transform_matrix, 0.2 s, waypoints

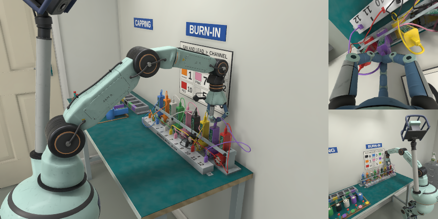R 608 -20 189, 0 -5 -100, 86 50 -2, 1, tips 0 -10 133, 4 2 133, -9 6 133. Base. Camera -126 -873 683, 45 82 -37, 88 -48 -1
matrix: -0.502 0.865 0.005 0.608 0.864 0.501 -0.048 -0.020 -0.044 -0.020 -0.999 0.189; gripper: 0.001; thumb: 0.000 -0.010 0.133; index: 0.004 0.002 0.133; middle: -0.009 0.006 0.133
base: 0.000 0.000 0.000

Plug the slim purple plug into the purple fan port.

matrix: -0.502 0.865 0.002 0.608 0.864 0.502 -0.048 -0.020 -0.042 -0.022 -0.999 0.180; gripper: 0.008; thumb: 0.000 0.007 0.121; index: -0.015 -0.009 0.113; middle: 0.012 -0.006 0.114
